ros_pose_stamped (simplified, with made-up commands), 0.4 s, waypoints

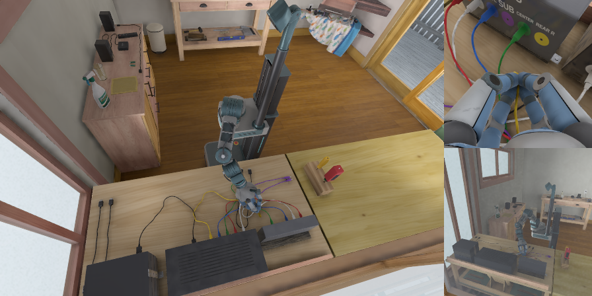R 135 695 86, -42 57 -71, 87 2 -50, 2, tips 0 -9 160, 10 0 161, 0 12 161, -12 0 161. Base. Camera 440 966 1083, -18 -54 -82, -97 22 7
pose: {position: {x: 0.1350, y: 0.6949, z: 0.0863}, orientation: {x: -0.699, y: -0.604, z: -0.031, w: 0.381}}
gripper: {position: 0.0018}
thumb: {thumb_x: 0.0000, thumb_y: -0.0091, thumb_z: 0.1602}
index: {index_x: 0.0098, index_y: 0.0000, index_z: 0.1609}
middle: {middle_x: 0.0000, middle_y: 0.0118, middle_z: 0.1608}
ring: {ring_x: -0.0116, ring_y: 0.0000, ring_z: 0.1606}
base: {forward: 0.0000, left: 0.0000, turn_left: 0.000}

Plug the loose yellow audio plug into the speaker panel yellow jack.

pose: {position: {x: 0.1385, y: 0.6892, z: 0.1119}, orientation: {x: -0.701, y: -0.601, z: -0.030, w: 0.382}}
gripper: {position: 0.0000}
thumb: {thumb_x: 0.0000, thumb_y: 0.0038, thumb_z: 0.1537}
index: {index_x: -0.0089, index_y: 0.0000, index_z: 0.1511}
middle: {middle_x: 0.0000, middle_y: -0.0073, middle_z: 0.1509}
ring: {ring_x: 0.0071, ring_y: 0.0000, ring_z: 0.1509}
base: {forward: -0.0001, left: 0.0000, turn_left: 0.001}
